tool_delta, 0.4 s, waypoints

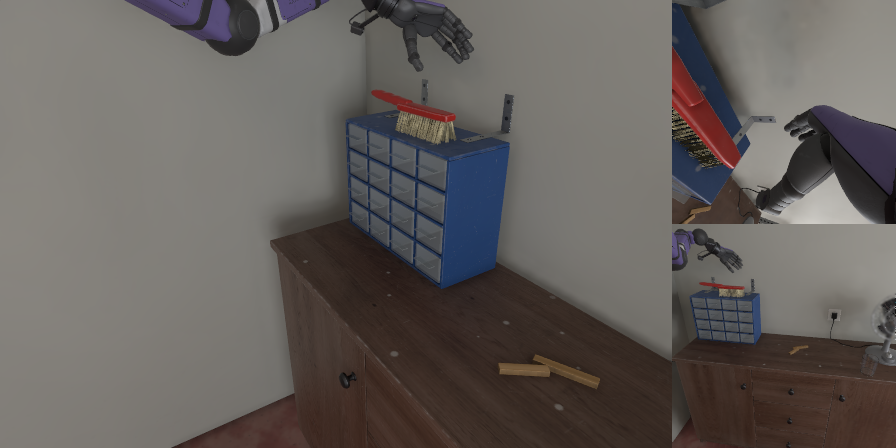R 201 121 951, 35 76 -55, 87 -3 50, 93, tips 15 -7 122, 21 101 120, 4 103 123, -13 103 119, -29 100 99. Camera 579, -2 44 90, 100 5 0

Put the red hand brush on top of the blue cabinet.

done
